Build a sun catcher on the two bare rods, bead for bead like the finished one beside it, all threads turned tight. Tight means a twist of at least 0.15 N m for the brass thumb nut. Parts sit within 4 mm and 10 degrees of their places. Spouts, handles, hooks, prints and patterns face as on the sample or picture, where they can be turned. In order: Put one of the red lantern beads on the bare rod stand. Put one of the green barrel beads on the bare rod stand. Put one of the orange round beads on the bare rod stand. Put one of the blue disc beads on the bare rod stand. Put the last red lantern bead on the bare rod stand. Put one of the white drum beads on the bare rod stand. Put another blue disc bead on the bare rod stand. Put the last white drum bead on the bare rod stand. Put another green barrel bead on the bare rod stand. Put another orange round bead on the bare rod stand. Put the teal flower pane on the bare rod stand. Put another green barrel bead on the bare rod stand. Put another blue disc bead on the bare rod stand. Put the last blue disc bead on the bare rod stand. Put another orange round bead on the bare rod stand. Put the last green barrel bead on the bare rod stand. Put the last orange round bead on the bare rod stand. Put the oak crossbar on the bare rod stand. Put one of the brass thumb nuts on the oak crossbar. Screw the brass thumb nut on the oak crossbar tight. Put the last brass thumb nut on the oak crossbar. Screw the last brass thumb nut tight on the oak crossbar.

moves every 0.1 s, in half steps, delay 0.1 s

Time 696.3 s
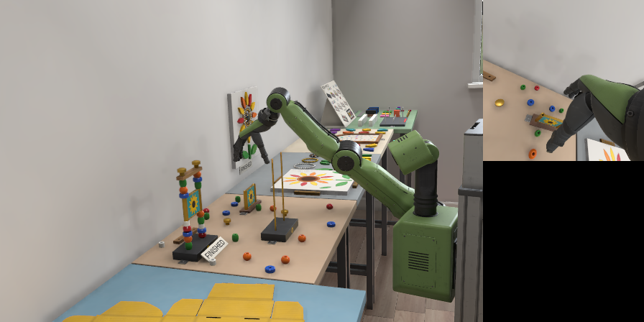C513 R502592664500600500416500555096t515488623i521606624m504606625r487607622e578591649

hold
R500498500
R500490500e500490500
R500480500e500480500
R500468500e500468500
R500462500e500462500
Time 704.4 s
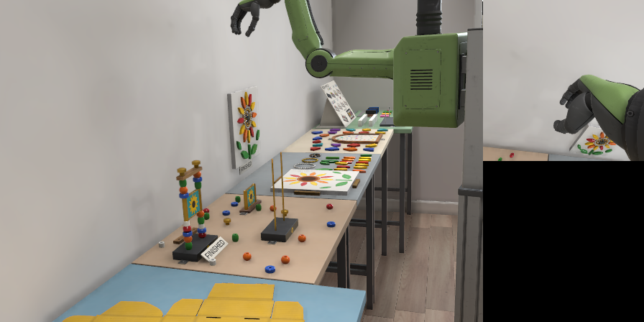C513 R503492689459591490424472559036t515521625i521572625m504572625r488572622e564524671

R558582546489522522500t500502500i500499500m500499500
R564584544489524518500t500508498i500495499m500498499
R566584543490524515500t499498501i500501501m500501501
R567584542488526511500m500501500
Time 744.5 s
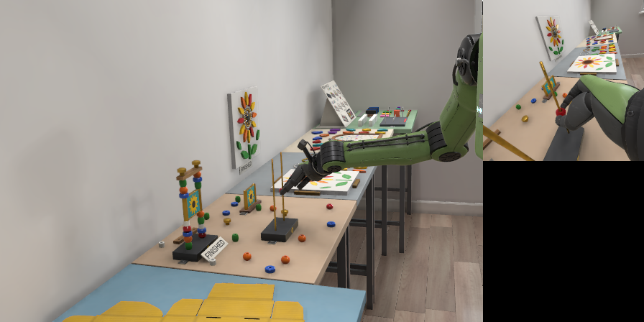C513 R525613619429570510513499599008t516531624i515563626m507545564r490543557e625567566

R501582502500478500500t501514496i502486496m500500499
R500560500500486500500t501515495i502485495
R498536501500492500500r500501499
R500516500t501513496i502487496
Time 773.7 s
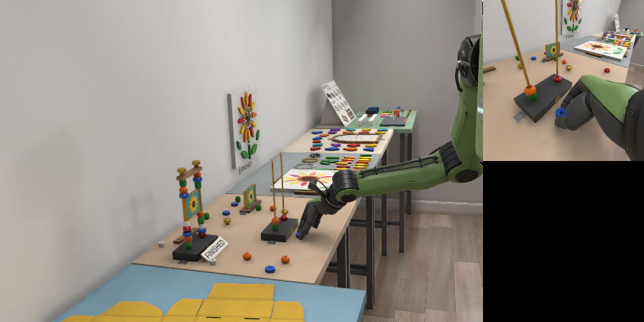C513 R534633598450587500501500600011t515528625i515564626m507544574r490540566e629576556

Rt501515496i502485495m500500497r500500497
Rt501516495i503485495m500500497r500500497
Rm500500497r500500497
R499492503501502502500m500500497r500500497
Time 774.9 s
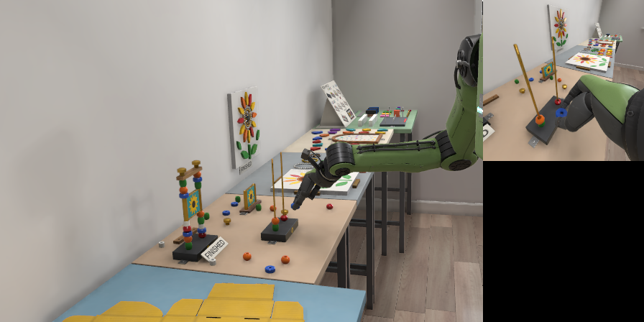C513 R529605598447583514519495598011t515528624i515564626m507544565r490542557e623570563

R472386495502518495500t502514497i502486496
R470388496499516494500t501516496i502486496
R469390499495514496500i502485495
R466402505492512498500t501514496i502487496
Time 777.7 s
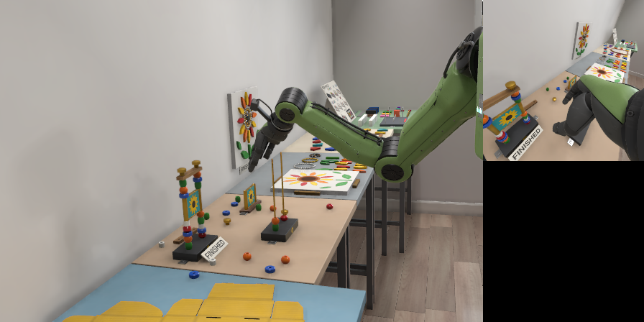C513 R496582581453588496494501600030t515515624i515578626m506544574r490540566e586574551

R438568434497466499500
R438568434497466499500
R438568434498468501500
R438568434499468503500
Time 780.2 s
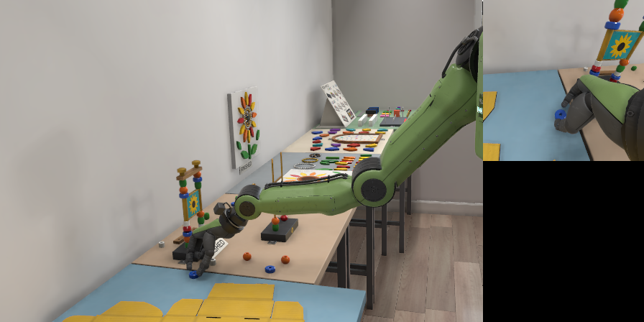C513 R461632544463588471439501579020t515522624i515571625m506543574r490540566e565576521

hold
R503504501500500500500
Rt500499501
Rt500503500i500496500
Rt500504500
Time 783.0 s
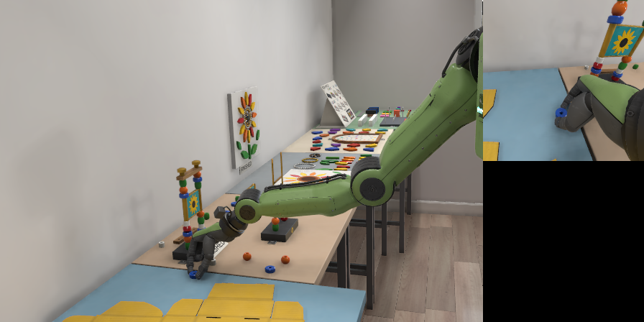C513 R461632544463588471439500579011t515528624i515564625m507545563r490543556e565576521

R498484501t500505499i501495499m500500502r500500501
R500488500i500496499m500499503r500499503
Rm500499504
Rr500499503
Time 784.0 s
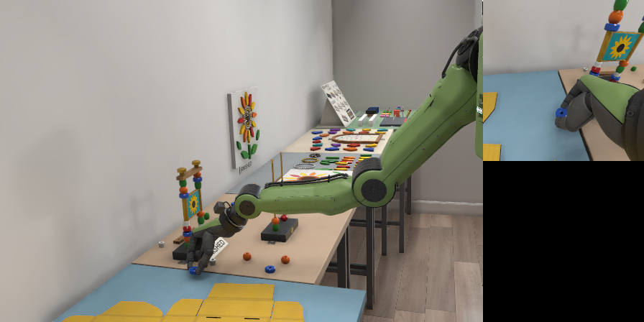C513 R461630544463588471439500579011t515528624i515565625m507544567r490542560e565576522

hold
R507480505499502498500
R518460511498506497500
R531438526498512497500
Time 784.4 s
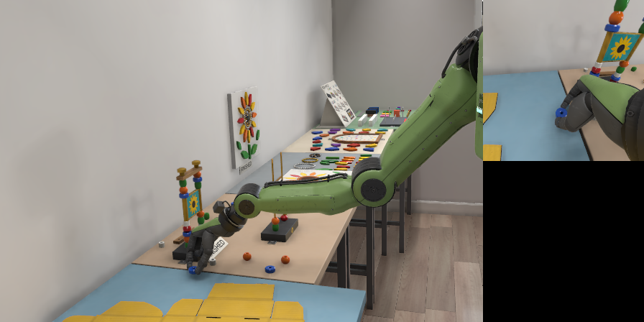C513 R462627545463589471440501580011t515528624i515565625m507544567r490542560e567577522

R544428537497518495500
R552422551495524496500
R557428557495528496500t501506499i501494499m500500501
R559432561496530497500t501507499i501493499
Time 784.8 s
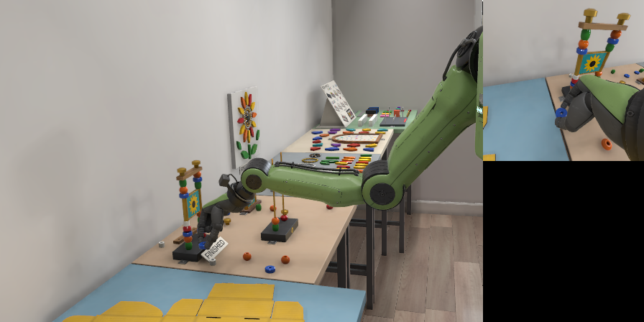C513 R471613554462589474452504587011t515528624i515565625m507544567r490542560e574580529

R559432561498530497500i501492498m500500499r500500499
R559432561499530498500t500508498m500501498r500500498
R559430561499532498500t500509498i501491498r500501497
R561432560499534498500m500501498
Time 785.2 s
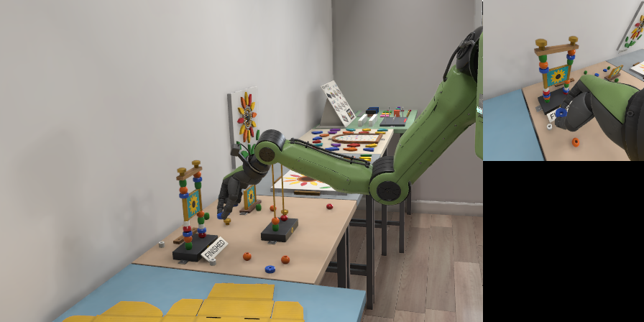C513 R483599566458589482471506596011t515528624i515564625m507544566r490542559e580579538

R561432560501534497500t501509498i501491498m500500498r500501498
R561432560502534499500
R561430560503534501500
R561432560503536501500
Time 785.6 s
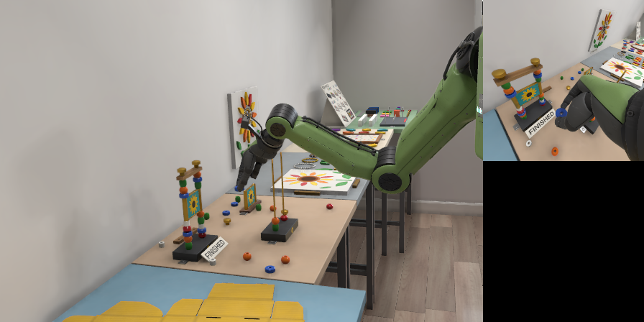C513 R495585579455589493495506600011t515528624i515564626m507545564r490543556e584574549

R563434559504536500500
R563438559504536500500
R562446557504536500500
R556466551504532500500
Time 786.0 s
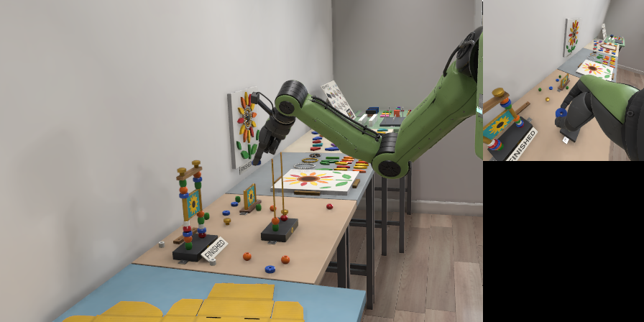C513 R508571591455589507521503598011t515528624i515564626m507545563r490543556e587567558

R549488541504526500500t501507498i501494498
R530510524503516501500t501505499i501496499m500500502r500499502
R513522511m500500503r500499503
R504520503t500505499r500499503
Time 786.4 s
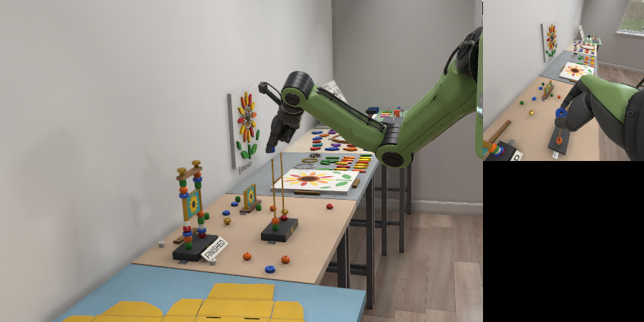C513 R516570599456588515536502593011t516528624i515564626m507544564r490542557e592566562

Rm500500502
hold
hold
R502508499
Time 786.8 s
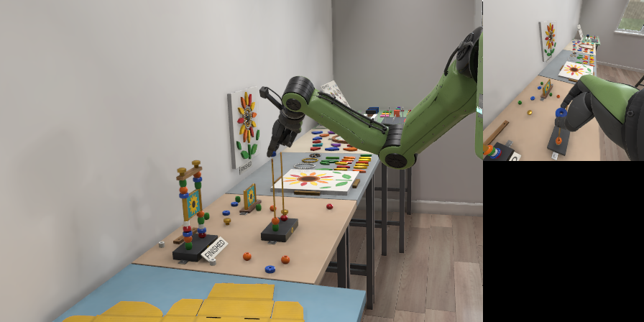C513 R516572599456588516536501593011t515528624i515565626m507544567r490542559e592566562

R502518499
R502534499500498500500
R500550500500496500500
R500576500500490500500
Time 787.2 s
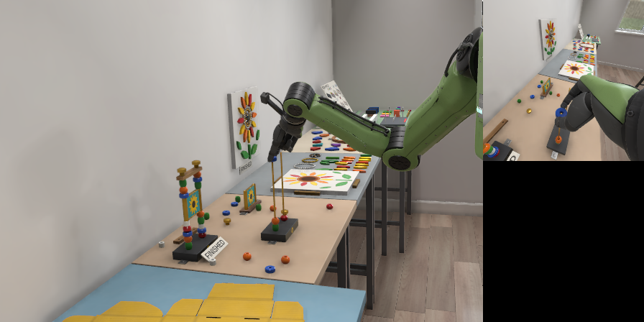C513 R516580599456588515534501594011t515528624i515565626m507544567r490542559e595568561

R500600500501486502500
R500614500501482502500
R501616502500480500500
R500608500500478500500i501494498r500500501
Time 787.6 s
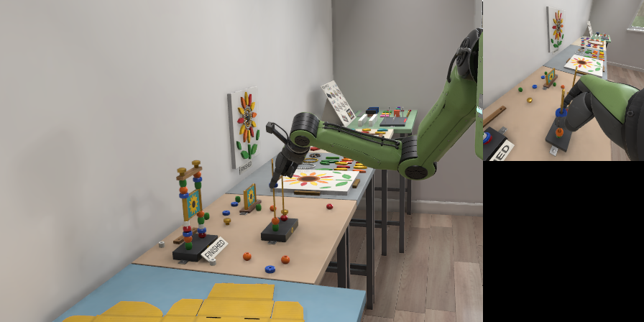C513 R516600599454588510523501597011t515528624i515565626m507544567r490542559e604574557

R500596500500480500500t501506499i501493498
R500572500500484500500t501507498i501492498m500500499r500500499
R500550500500488500500t501509498r500500498
R500526500t501508498i500493498m500500498
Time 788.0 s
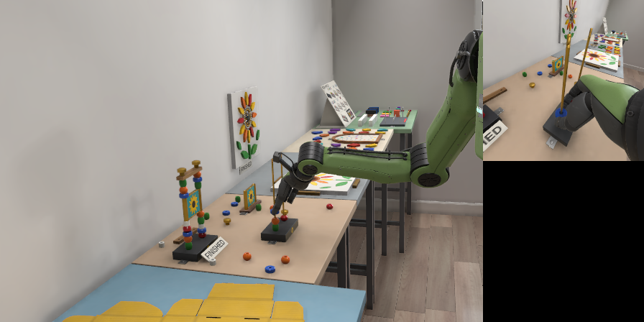C513 R516617599453588504511501599011t516528624i516564626m507544566r490542559e608578554

Rt501505499i500496499m500500499
Rm499500501r500500501
Rt500505499
Rt500504499i501496499m500500501
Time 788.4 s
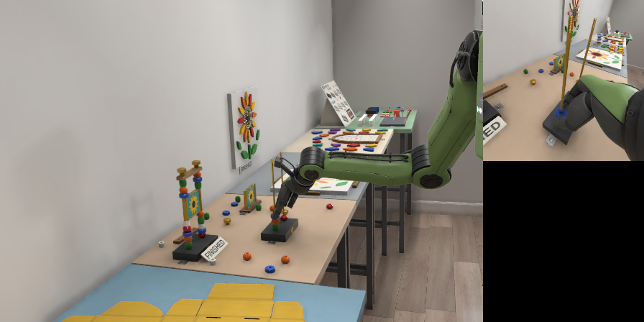C513 R516617599453588504511501599011t516528624i515564626m506544566r490542559e609578554

Rt500501500i500499500m501500500r500500499
R502494499500502500500t500499500i500501500m501500499
R509480500500508500500t500498500i500502500m500500499
R522470502500516500500t500497500i500503500
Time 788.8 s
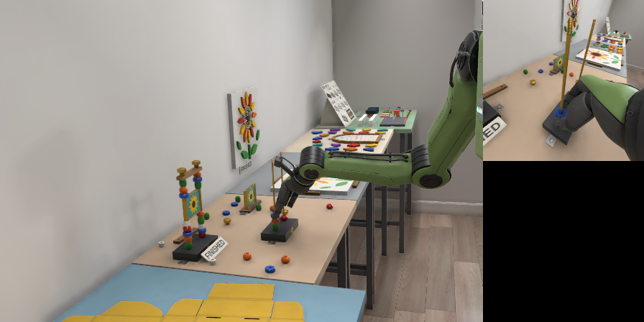C513 R517615599453588506514501599014t516526625i515566626m507544566r490542558e609578555

R541470516500524500500t500493500i500507500m500500501r500500502
R556478530501532497500t500492500i500509500m500498504r500499504
R560488546501536497500m499500506r500499505
R559498556501538497500t499497500m499500506r500499505
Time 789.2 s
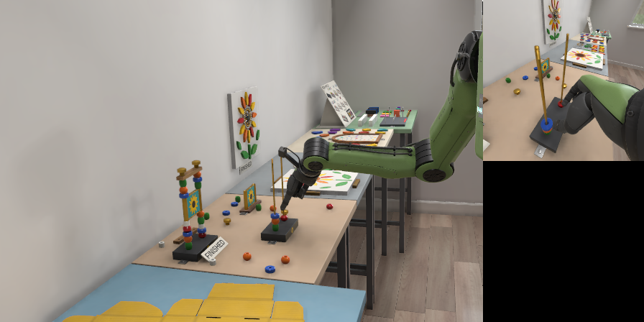C513 R527611605456589515533501594025t516519625i515575626m507543569r490541562e612574559

R558506562502538499500m500501504
R557508564503538498500m500500503r500500502
R558508566503538498500r500500501
R558506566504538500500r500500501
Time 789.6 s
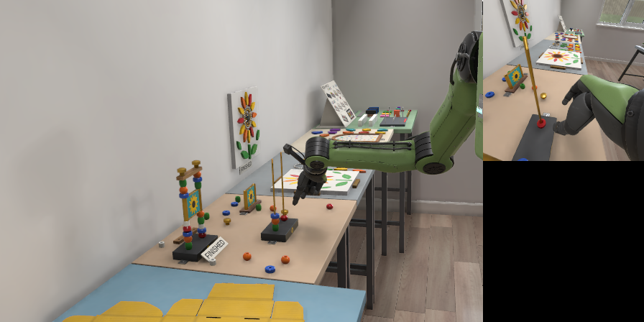C513 R539612619463589527557499582027t515518625i515576626m506544574r490540565e613570563

R557508564505536502500
R557508564505536502500
R560508565504538503500
R561508567504538503500
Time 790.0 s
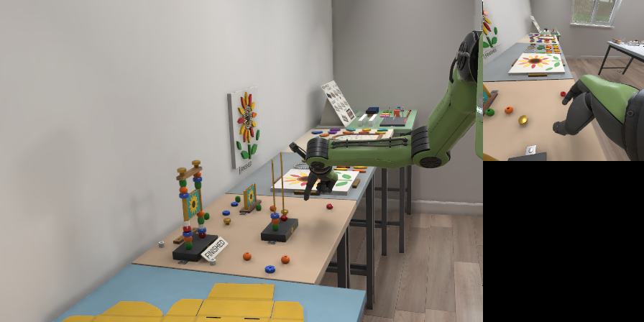C513 R550614633470587539576498565027t515518625i515576626m506544574r490540566e612567566

R562510569504538503500
R563514568502536503500
R558522559502528503500
R551528549500520504500
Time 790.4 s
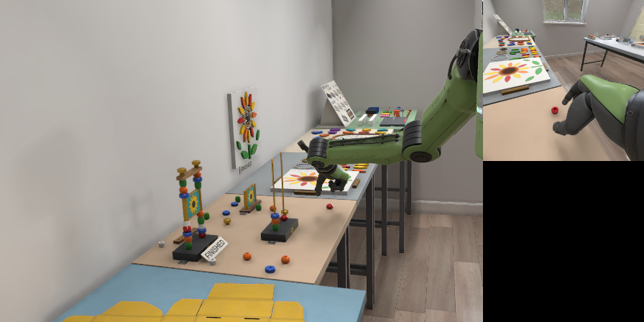C513 R563618647479586547590499544027t515518625i515576626m506544574r490540566e607564568

R534532531498508501500
R517530513497498499500
R505520502497494499500
R502508499
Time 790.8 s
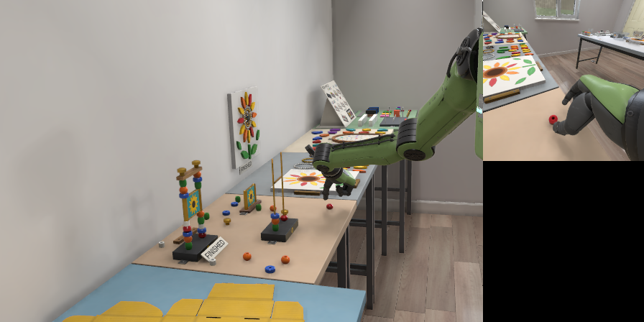C513 R567624651479587545591500542027t515518625i515576626m506544574r490540566e605564568

hold
hold
R496500505500494500500t500505500i500495500
R494502510500490500500t500504499i500496499
R493506513500486500500t500509499i500491499m500500497r500500497
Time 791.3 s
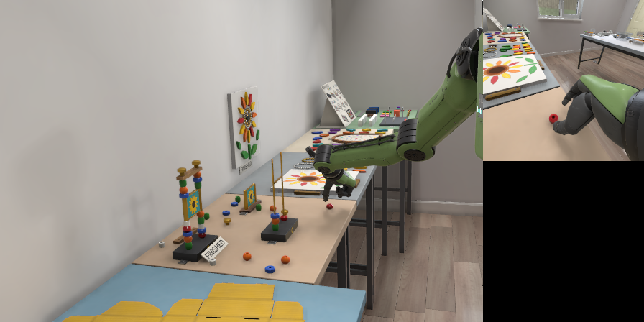C513 R567624652477587544588500547021t515522624i515572625m506544574r490540566e605564568

R493508513500486500500t500501500i500498500m500500501r500499500
R495510512500486500500t500504500i500495500m500500499r500500499
R494510510500486500500t500498500i500502500m500500502r500500502
R498514508500486500500
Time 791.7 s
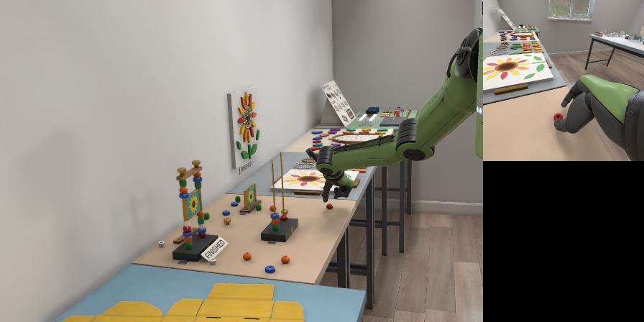C513 R565626655473587542583500555017t515524624i516569625m506543574r490540565e605563568

R497518506500486500500m500500501
R500520504500486500500
R499520503500486500500
R501522502500488500500
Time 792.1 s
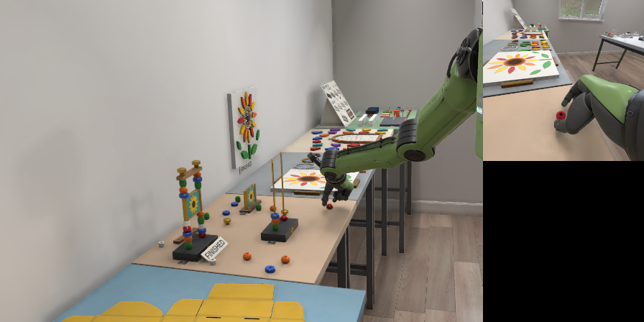C513 R565631655469587539577500563019t515523624i516571625m506543574r490540566e605564567

R500520500500488500500
hold
R500504500
hold
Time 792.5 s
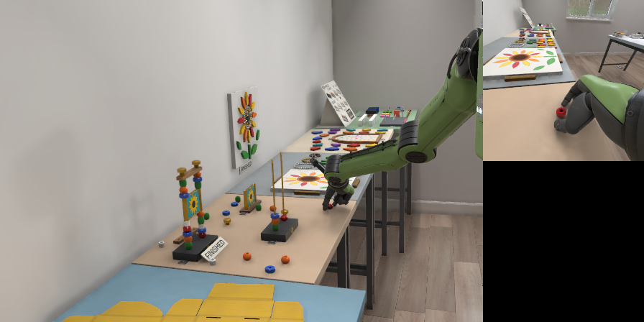C513 R565633656467587537575500567019t515523624i516571625m506543574r490540566e605565567

hold
Rt500503500i500497500
Rt500504500
Ri500496500
Rt500504500i500496500
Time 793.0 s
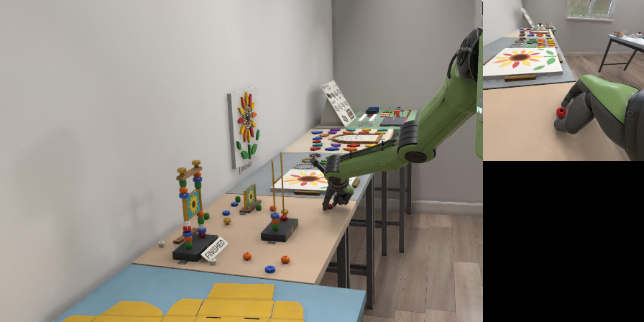C513 R565633655467587537575500566016t515525624i516568625m506543574r490540566e605565567

Ri499496500
Rt499503500i499496500
Rt499503500i500496500
Rt499503500i500495500
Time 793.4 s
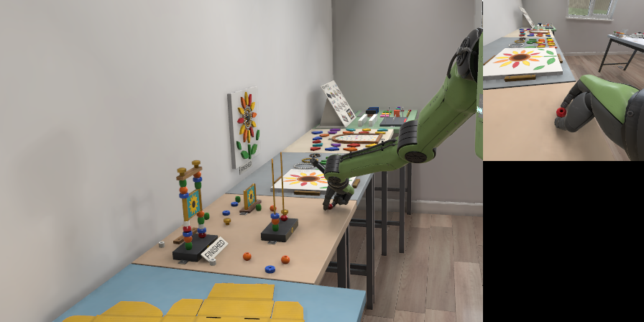C513 R565633656467587537575500566010t515528624i515564625m506543574r490540566e605565567

Rt500504500i501495500
Rt500502499i501497499
Rt500507498i501494498m500500498r500500498
Rm500500497r500500497
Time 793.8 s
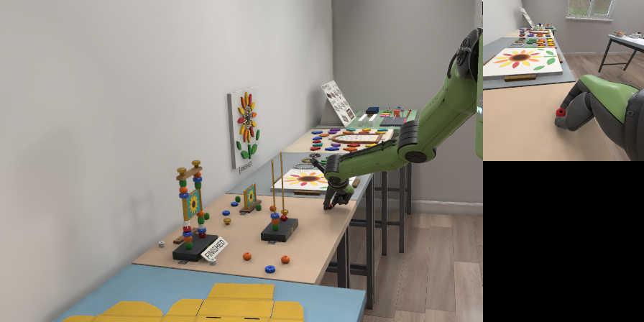C513 R565633655467587537575500566009t516528624i516562625m506543574r490540566e605565567

Rt500505499i500497499m500500497r500500497
Rt500504499i500498499m500500497r500500497
Rm500500497r500500497
Rm500500497r500501498
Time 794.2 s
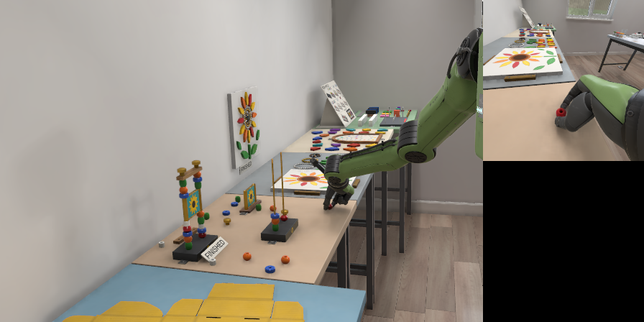C513 R565633655467587537575500566009t516529624i515562625m506544570r490540562e605565567

hold
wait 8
R500488500504504503500
R499472498506510503500
R494446494510514506500
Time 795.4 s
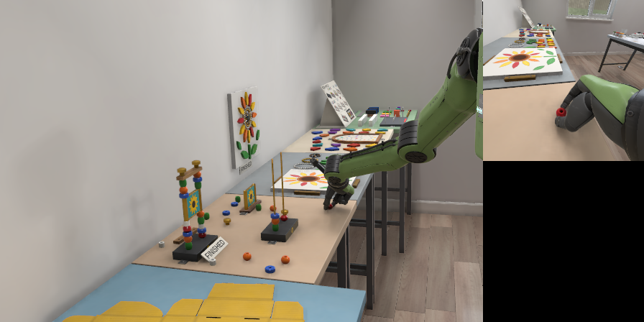C513 R565631656467586539576500565009t516529624i515563625m507544568r490541561e607565567

R487428485512516505500
R471416468509512500500
R456412451504504495500i500495499
R444416437500496491500t500505499i501495499m500500499r500500499
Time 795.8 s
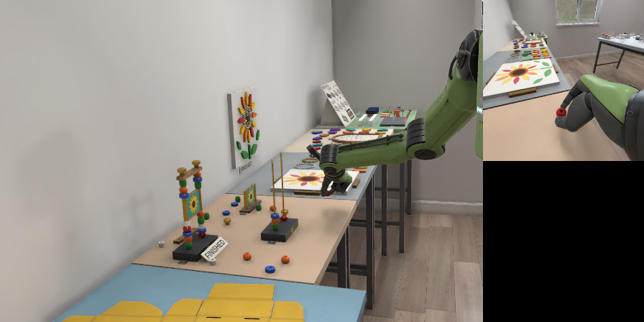C513 R561616651470583547582497558009t515529624i515563625m507544568r490541561e612563569

R443422431496490489500t500506499i501494499m500501498r500501498
R441426428494486490500t500507499i501493498m500501498
R441426428492484491500i501492498m500500497r500501498
R440426426492482493500t501507498m500500497r500501498
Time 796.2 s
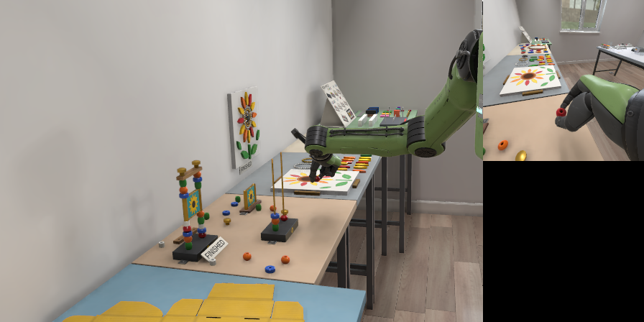C513 R548599635473586543576492564009t515529624i515562625m507544566r490542559e610562569

R442428425490482494500t501509498i501492498r500501498
R442428425491480496500r500501498
R443428427490478499500
R441428428491476500500
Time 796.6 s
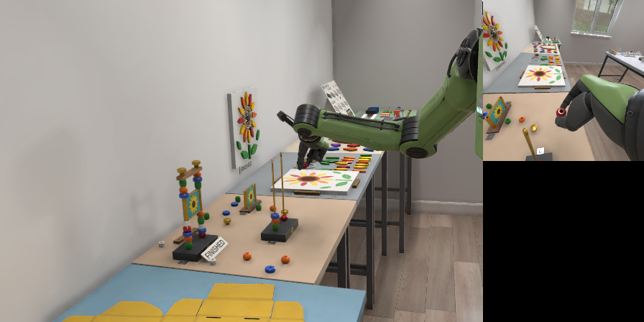C513 R538586622471589535568494573008t515530624i515562625m507545564r490543556e604563568

R440428430493474504500
R437434432497468506500t501507498i501492498
R435444438500464509500t501506498i501493498r500499501
R439464445500466509500t501503499i501496499m500500502r500499502
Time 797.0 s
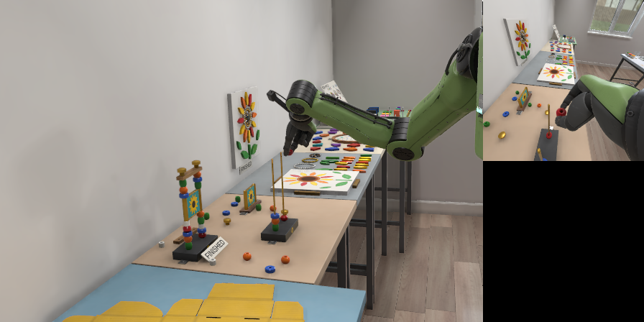C513 R526571607462589525551498586009t516530624i515562626m507544564r490543556e596563566

R447486454500472509500t500504499m500500503r500499503
R465510471501480506500r500499503
R483524487m500500502
R495520496500496500500
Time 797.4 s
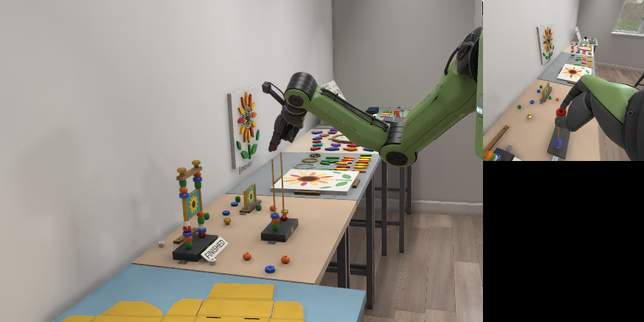C513 R516570599454587518536500593009t516529624i516562626m507544566r490542559e594566562

R499508498
hold
hold
R500506500498502501500
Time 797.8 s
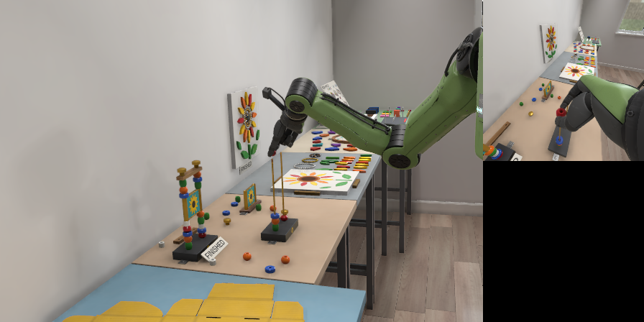C513 R516572599454587517535500594009t515529624i516562626m507544567r490542560e594567562

R500512500
R500518500
R500524500500498500500
R500540500500496500500
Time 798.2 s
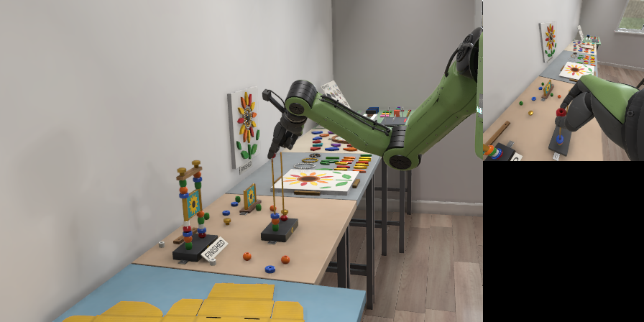C513 R516574599453587517535501594009t515529624i516562626m507544567r490542560e596568562

R500560500500494500500
R500582500500490500500
R500594500500486500500
R500600500500484500500
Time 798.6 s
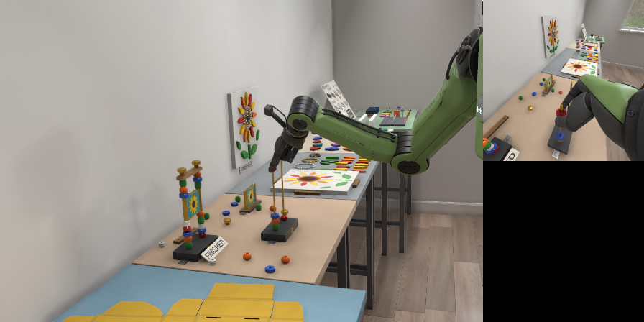C513 R516588599453587514530501595009t515529624i516562626m507544567r490542560e602572559

R500598500500482500500
R500590500500482500500
R500576500500482500500t501505499i500495498m500500501
R500558500500486500500t501506499i500494498
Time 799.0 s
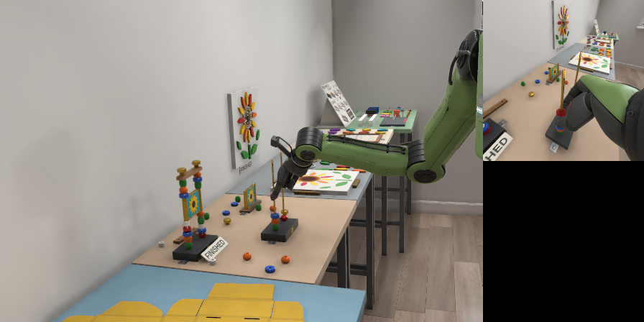C513 R516607599452587508518501598009t515529624i516563626m507544567r490542560e608576556

R500540500500490500500t501504500i500495499
R500520500
R500506500t501504499
hold
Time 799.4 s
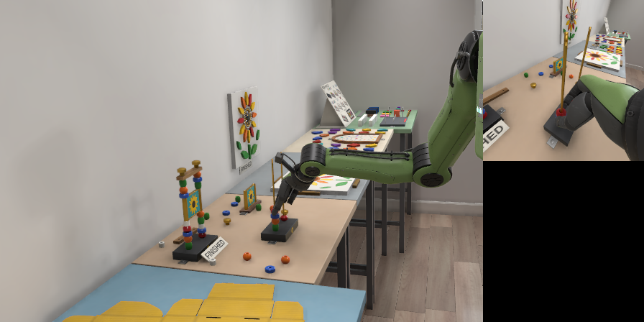C513 R516614599451587505512501599009t516529625i515562626m507544568r490542560e610577555

hold
R500498500t500502500i500498500
R500492500500502500500t500500501i500499500
R503476498500504500500t500498500i500501500
